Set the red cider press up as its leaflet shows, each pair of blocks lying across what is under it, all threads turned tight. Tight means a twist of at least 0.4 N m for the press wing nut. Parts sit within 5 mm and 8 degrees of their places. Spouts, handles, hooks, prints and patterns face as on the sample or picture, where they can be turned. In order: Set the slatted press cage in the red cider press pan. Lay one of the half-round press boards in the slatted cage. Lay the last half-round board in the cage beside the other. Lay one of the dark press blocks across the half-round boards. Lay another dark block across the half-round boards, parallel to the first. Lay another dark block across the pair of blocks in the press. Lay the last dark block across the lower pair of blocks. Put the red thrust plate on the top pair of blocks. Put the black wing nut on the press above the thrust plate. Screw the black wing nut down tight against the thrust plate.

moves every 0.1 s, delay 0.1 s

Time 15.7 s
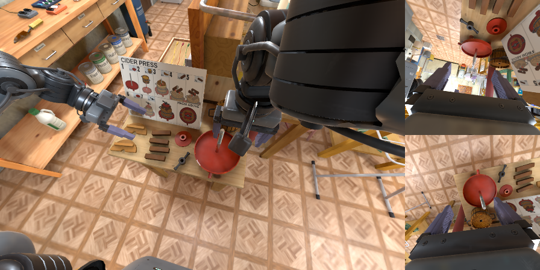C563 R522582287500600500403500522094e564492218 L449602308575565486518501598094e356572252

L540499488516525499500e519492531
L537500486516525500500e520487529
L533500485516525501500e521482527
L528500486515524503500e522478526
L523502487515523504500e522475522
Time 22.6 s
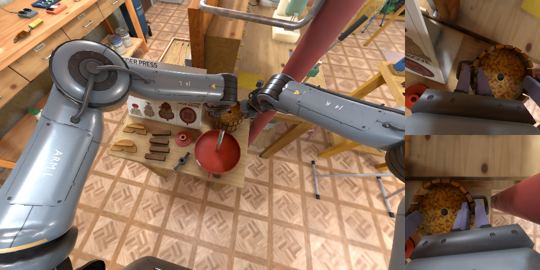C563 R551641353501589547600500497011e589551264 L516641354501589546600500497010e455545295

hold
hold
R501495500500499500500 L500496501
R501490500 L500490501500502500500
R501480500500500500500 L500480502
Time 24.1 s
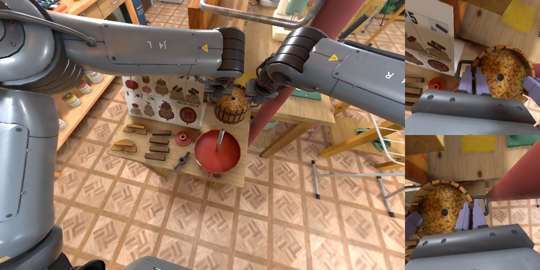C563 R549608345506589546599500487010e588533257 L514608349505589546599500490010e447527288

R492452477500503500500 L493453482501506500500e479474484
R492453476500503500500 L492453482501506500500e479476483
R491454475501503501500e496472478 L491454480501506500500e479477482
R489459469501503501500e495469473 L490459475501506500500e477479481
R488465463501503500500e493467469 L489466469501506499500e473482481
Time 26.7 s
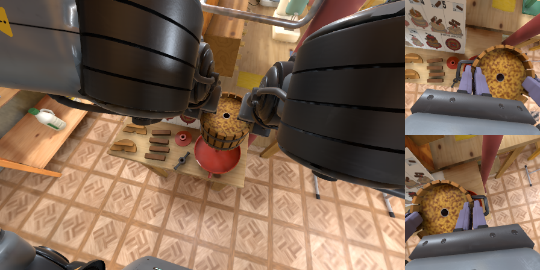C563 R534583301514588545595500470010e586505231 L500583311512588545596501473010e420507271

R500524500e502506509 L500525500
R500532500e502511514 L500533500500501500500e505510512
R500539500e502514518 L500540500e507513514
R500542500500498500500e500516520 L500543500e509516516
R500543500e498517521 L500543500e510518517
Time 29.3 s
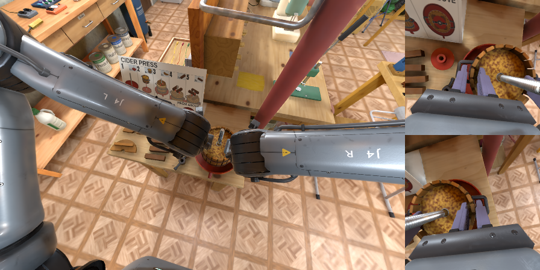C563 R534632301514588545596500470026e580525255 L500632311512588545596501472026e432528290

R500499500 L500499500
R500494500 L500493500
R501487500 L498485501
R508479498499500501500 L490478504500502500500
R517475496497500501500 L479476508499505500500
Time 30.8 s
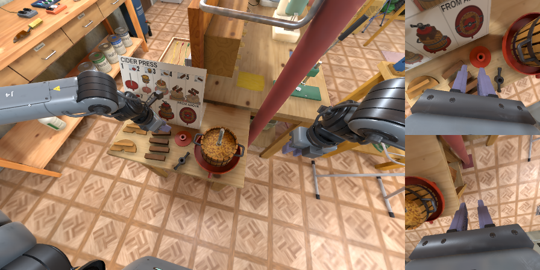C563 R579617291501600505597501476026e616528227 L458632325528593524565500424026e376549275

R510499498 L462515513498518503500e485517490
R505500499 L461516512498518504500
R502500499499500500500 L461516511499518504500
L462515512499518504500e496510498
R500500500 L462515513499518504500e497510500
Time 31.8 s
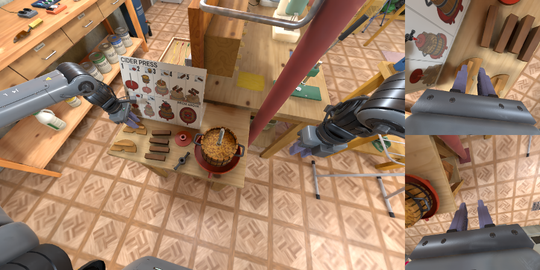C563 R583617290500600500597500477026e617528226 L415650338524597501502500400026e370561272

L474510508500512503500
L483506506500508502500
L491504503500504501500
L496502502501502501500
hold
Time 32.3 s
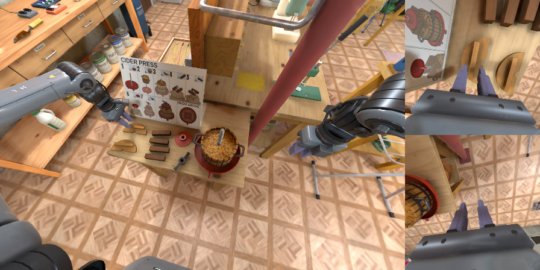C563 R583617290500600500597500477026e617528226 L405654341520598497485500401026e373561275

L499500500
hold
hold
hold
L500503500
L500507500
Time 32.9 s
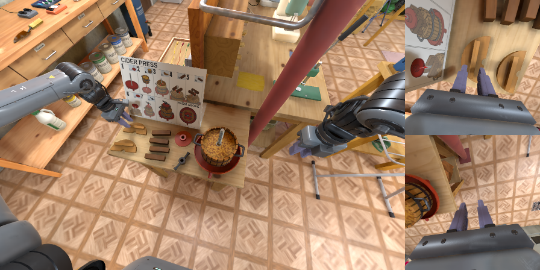C563 R583617290500600500597500477026e617528226 L404654341520598497485500401026e372562275

L500512500499500500500
L500514500
L500512500
L499509500
L500505500
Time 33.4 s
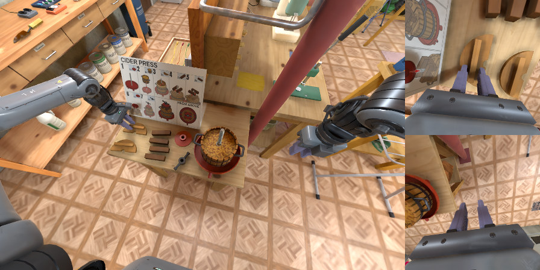C563 R583617290500600500597500477026e617528227 L404660341520598496485499401026e373564276

hold
hold
hold
L500500500500500500474
hold
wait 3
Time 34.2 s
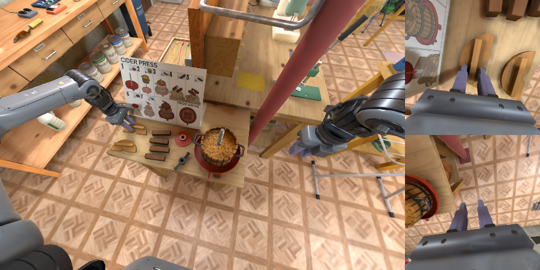C563 R583617290500600500597500477026e617528226 L404661341520598497485500401023e374564277

hold
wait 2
L499496500
L499488500
L506479499501500500500
L517472497
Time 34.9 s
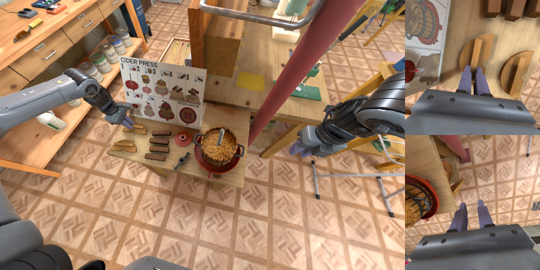C563 R583617290500600500597500477026e617528227 L404659341520598497485500401012e373563276

L530471495500501500500
L542475493500502500500
L549478491500502500500e511487508
L551479490499502500500
L550479490499502500500
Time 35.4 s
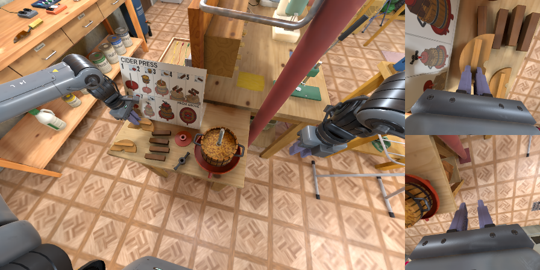C563 R583617290500600500597500477026e617528227 L422645338519598498483501401012e375558277

L550479490500502500500
L550479490500502500500
L550479490500502499500
L550479491500502499500e526485513
L550480491500502500500
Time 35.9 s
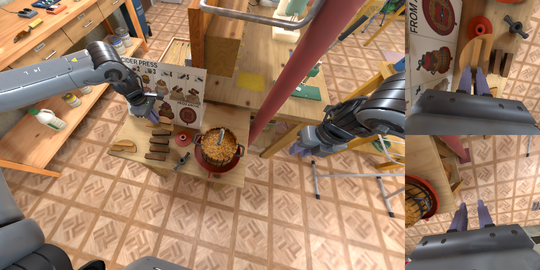C563 R583617290500600500597500477026e617528227 L450633333519598497479501402012e385552284

L551481490500502500500
L551482490500502499500
L551485490499502499500
L553489490499502500500
L554494490500502500500
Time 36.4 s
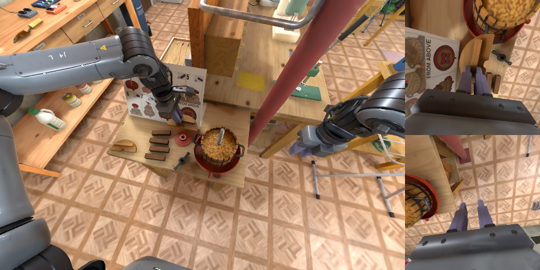C563 R583617290500600500597500477026e617528226 L478623328519598495476500403012e403545291

L554499490501502500500
L552503488500502500500e542496507
L549503486500502499500e540498505
L539502485
L525501485
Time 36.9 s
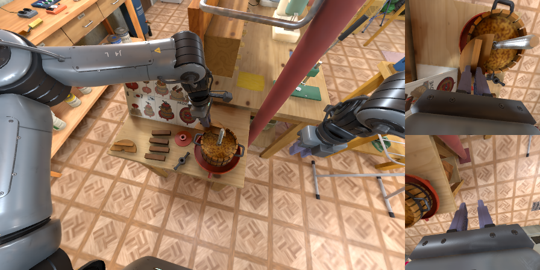C563 R583617290500600500597500477026e617528227 L507622321518598494472500404012e426543297

L513501488
L506500492
hold
L500500499
L500500500
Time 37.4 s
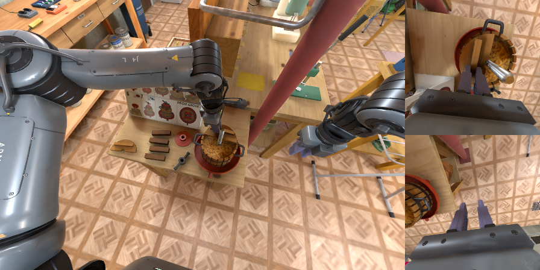C563 R583617290500600500597500477026e617528226 L515623316519598495472500404012e431543297

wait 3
L499501497
L499503495499501500500
L500505496
L500507499
L500510500
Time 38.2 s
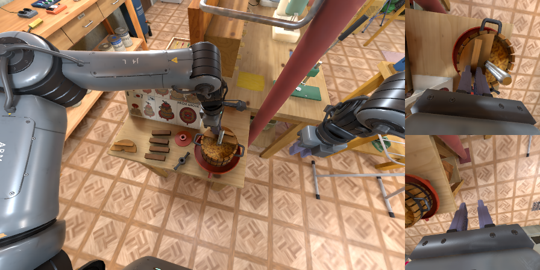C563 R583617290500600500597500477026e617528226 L515624315519598494471499404012e431544297

L500513500
L500512500
L500508500
L500504500
L500501500
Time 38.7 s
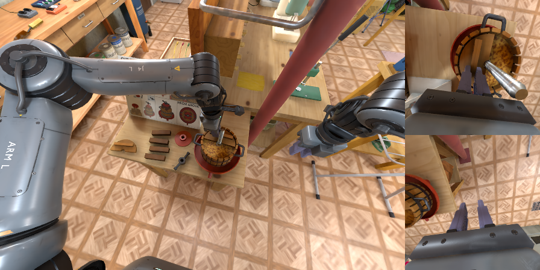C563 R583617290500600500597500477026e617528226 L515630315519598494471499404012e431547298

hold
hold
L500501500500500500510
hold
hold
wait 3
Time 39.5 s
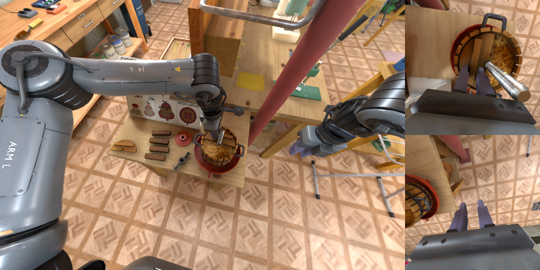C563 R583617290500600500597500477026e617528226 L515630314519598494471499404022e431547298

L500496500
L500489500
L494482500
L483477501500499500500
L469481501
L457492501500498500500
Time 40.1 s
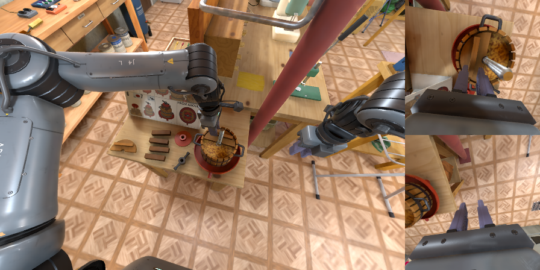C563 R583617290500600500597500477026e617528226 L511623315519598494471500404022e428544297

L450502500
L448509500500498501500
L449513501500497501500e456506488
L450515501500497500500
L451515501500498500500
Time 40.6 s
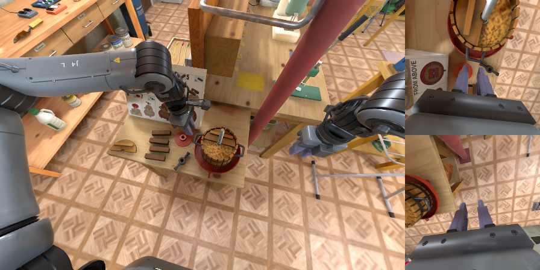C563 R583617290500600500597500477026e617528226 L485624315519598495475500403022e403546292

L451517500499498500500
L451517500500497500500
L450516501500497501500
L451516501500498501500
L451516501500498500500e468512474
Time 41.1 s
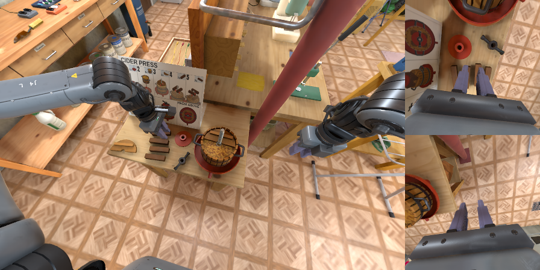C563 R583617290500600500597500477026e617528226 L458633315519598496480500402022e381553281

L450516500500497500500e471512473
L450516501500497500500e473514473
L451516501500497500500
L451516501
L451516501500498501500
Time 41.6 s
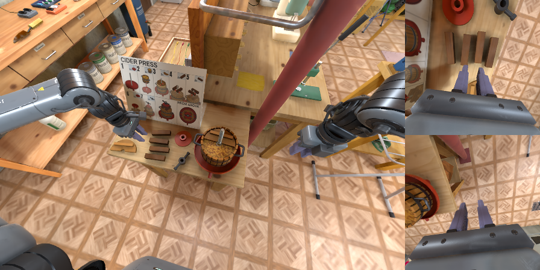C563 R583617290500600500597500477026e617528226 L431642315520598497485500401022e365561266

L451516501500497501500
L452516501500497500500
L455515500500498500500
L463512500500498501500
L474508501
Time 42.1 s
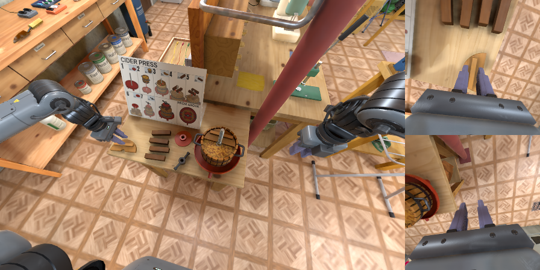C563 R583617290500600500597500477026e617528226 L404650315520598497489500401022e357569253

L485505501501499500500
L493503500
L497501500
hold
hold
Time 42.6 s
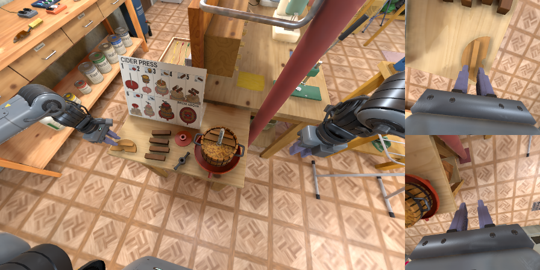C563 R583617290500600500597500477026e617528226 L396653315520598498491500400022e355570250

hold
L500504500
L499509500
L499513500499499501500
L499514500
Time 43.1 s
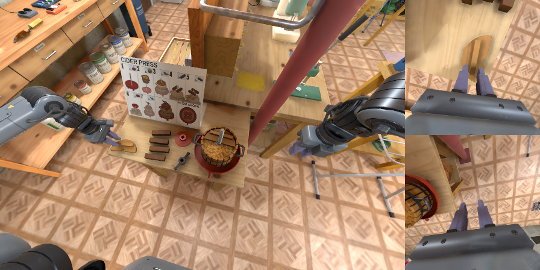C563 R583617290500600500597500477026e617528226 L395656315520598498491500400022e355571250

L500513501500500500500
L500510500
hold
L500501500
hold
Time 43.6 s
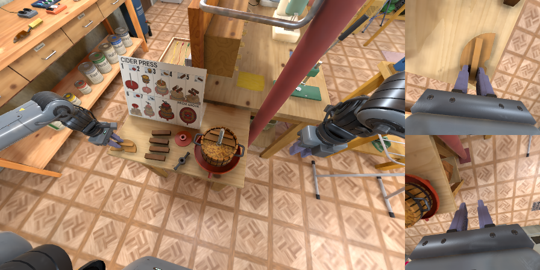C563 R583617290500600500597500477026e617528226 L395661315519598498491500400022e356571252

hold
L500500500500500500478
hold
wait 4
L500499500
L500493500
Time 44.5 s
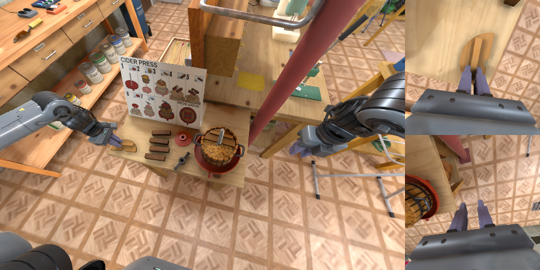C563 R583617290500600500597500477026e617528226 L395661315519598498491500400012e356571252

L501485499500499500500
L510477498501493500500
L522473496501485500500
L535477494500476500500
L544483492499469499500
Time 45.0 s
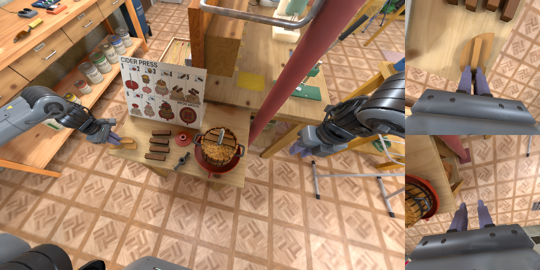C563 R583617290500600500597500477026e617528226 L400652314519598501503501400012e355571249

L548485491500466499500e504492508
L548485491500465500500e508487516
L547485491500465500500e512484523
L547486491500466499500e518482529
L547486491500466499500
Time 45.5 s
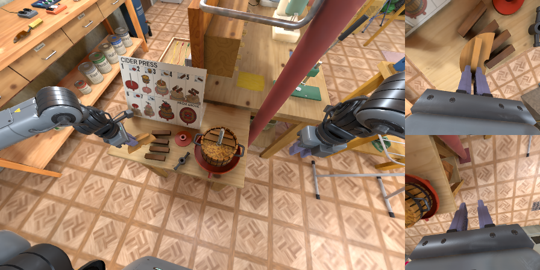C563 R583617290500600500597500477026e617528227 L425643310515598513561501421012e359565256

L547486491500465499500
L547485491500465499500e542467541
L547485490499465499500e552460540
L547485490499466500500e559455535
L547486490500466500500e566455528
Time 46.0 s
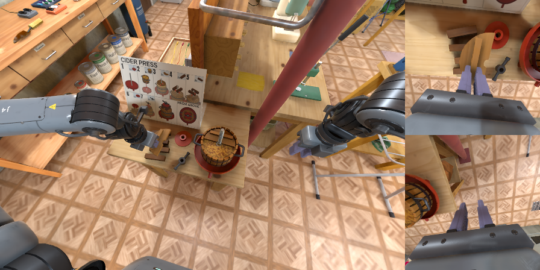C563 R583617290500600500597500477026e617528227 L451635305505598520596500473012e379549278

L546485489500465500500e569457519
L547485489500465499500e569460509
L547485489500465499500e567468503
L547486489500465500500e565474498
L547487489500466500500e560482496
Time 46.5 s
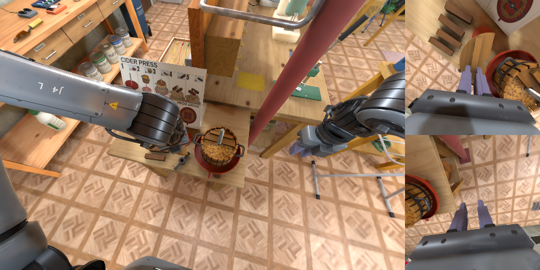C563 R583617290500600500597500477026e617528227 L477627299492598519593500537012e416527287

L547489488500466499500e557487493
L547491488500466499500e554491491
L547495489500466500500e552499492
L547501492500469500500e551502490
L544504496500475499500e545506490
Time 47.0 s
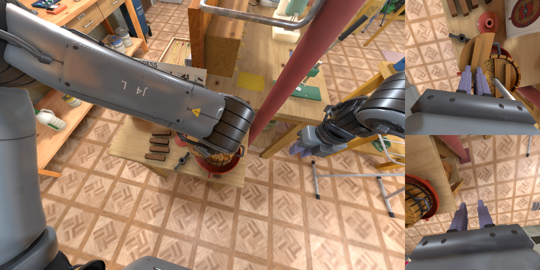C563 R583617290500600500597500477026e617528227 L503622293482598510551500586012e448521284

L533503502500486499500
L520502507500495500500
L511500507
L505500503
L502500501
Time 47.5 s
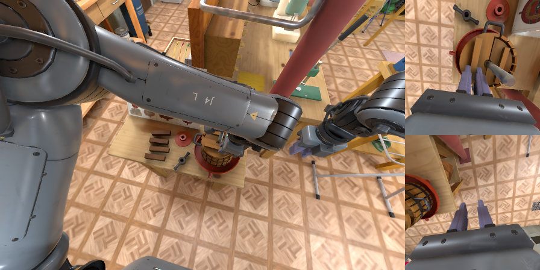C563 R583617290500600500597500477026e617528226 L519623294481598505529500596012e464524280

hold
hold
hold
L501501503501500500500
L502502505
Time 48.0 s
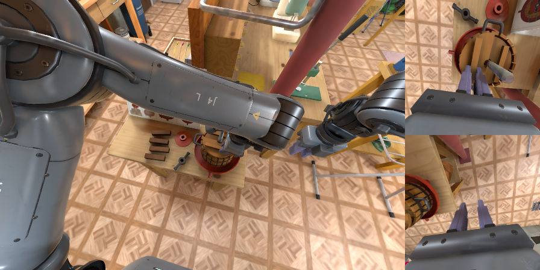C563 R583617290500600500597500477026e617528226 L520623295481598506529500596012e465524280

L501504504
L500507502500500499500
L500511500
L500513500
L500511500
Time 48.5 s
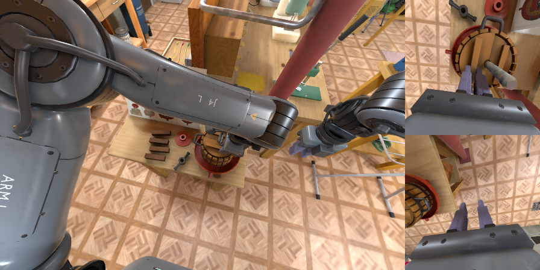C563 R583617290500600500597500477026e617528226 L520627296481598506529499596012e465526282

L500508500
hold
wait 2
L500500500500500500510
hold
hold
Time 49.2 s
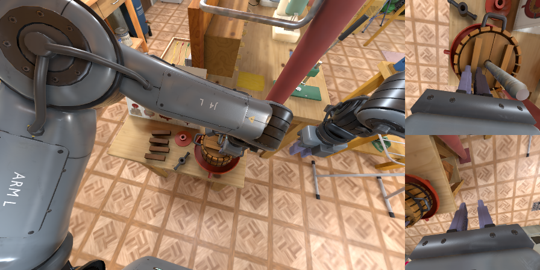C563 R583617290500600500597500477026e617528226 L520630296482598506529499596012e466528283

hold
hold
hold
L500497500
L500490500
L494483497
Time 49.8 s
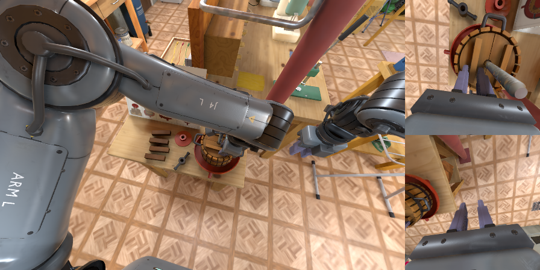C563 R583617290500600500597500477026e617528226 L520629296481598506529499596022e466528283

L483480492
L469483494500499500500e470483500
L457489501500497500500e461486504
L451500508500496501500e457494508
L451511512500496501500e459503511
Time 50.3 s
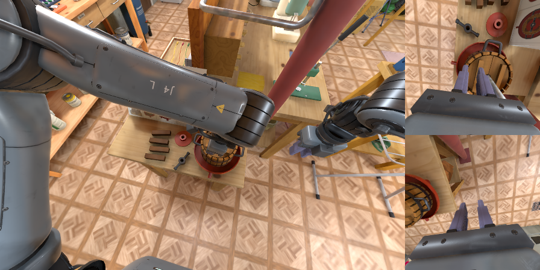C563 R583617290500600500597500477026e617528226 L505621295482598506526499596022e452521283

L454520512499495500500e463508511
L457526512499495500500
L458529512500496500500
L458530512500496500500
L459530511500496500500
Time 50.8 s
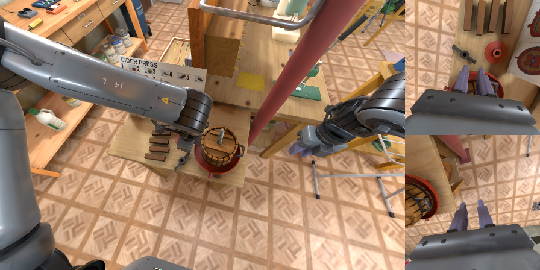C563 R583617290500600500597500477026e617528226 L480634301481598504518500598022e432526288

L459531511500496500500
L461530511500496500500e468526508
L463528510500496501500
L469523509500497501500
L478516507501498500500e479519502
